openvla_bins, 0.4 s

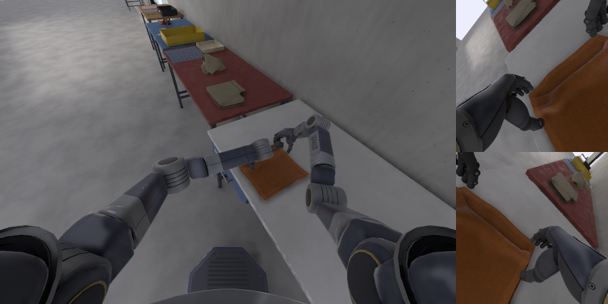R 291 -30 818, 6 67 74, -57 -59 57, 70, tips 15 4 124, 21 89 125, 4 89 126, -13 89 122, -28 92 108. L 95 53 753, 3 68 73, 36 68 -64, 70, tips 15 -4 124, 21 -89 125, 4 -90 125, -12 -90 122, -28 -91 109. Base. Head 0 52. Camera 1482, 0 -62 -79

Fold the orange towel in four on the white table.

126 111 112 135 126 133 186 128 128 128 128 128 128 128 128 128 128 128 128 128 128 128 125 109 113 137 128 133 185 128 128 128 128 128 128 128 128 128 128 128 128 128 128 128 128 128 128 128 128
